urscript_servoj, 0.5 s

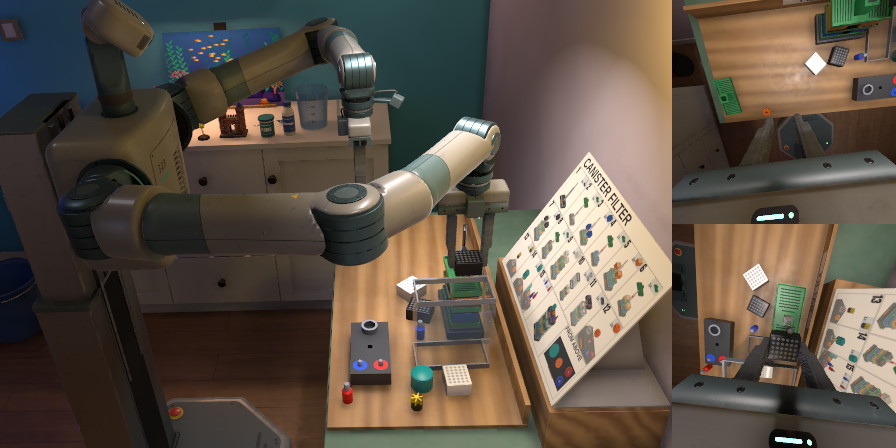R joints 95 18 -92 73 -85 91 -36, 712 -83 995, 0 0 -100, 100 2 0, 52. L joints 103 39 -89 119 103 -93 -97, 505 159 1050, 0 0 -100, 3 -100 0, 38. Torso joints 693. Base. Camera 513 -1119 1720, -5 85 -52, 100 2 -5
servoj([1.6648, 0.3129, -1.6030, 1.2693, -1.4858, 1.5900, -0.6337]) # right
rq_move(151) # right
servoj([1.7981, 0.6838, -1.5605, 2.0856, 1.7968, -1.6171, -1.7013]) # left
rq_move(178) # left
set_torso([0.693])
set_base([0.000, 0.000, 0.0000])

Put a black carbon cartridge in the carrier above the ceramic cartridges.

servoj([1.6325, 0.3036, -1.6194, 1.2664, -1.5111, 1.5637, -0.6285]) # right
rq_move(155) # right
set_base([0.000, 0.000, 0.0002])
